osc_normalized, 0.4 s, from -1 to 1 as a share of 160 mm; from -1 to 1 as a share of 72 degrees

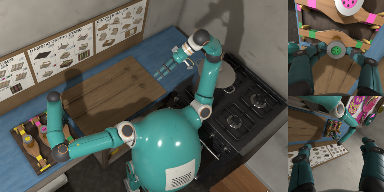R 182 37 636, 0 67 -75, -64 58 51, 126, tips 0 -75 146, 12 74 147, -12 74 147. L 345 524 144, -2 1 -100, 88 47 -1, 51, tips 0 35 145, 12 -33 146, -12 -33 147. Base. Camera -459 524 1600, 46 -31 -83, -37 -92 13

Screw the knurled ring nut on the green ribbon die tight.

[0.000, 0.000, 0.000, 0.000, 0.000, 0.000, -1.00, 0.000, 0.000, 0.000, 0.000, 0.000, 0.000, 0.000, 0.000, 0.000, 0.002, 0.005, -0.005, 0.006, 0.001, 0.714, 0.19, 0.000, 0.000, 0.000, 0.000, 0.000, 0.000, 0.000, 0.000, 0.000, 0.000, 0.000, 0.000]
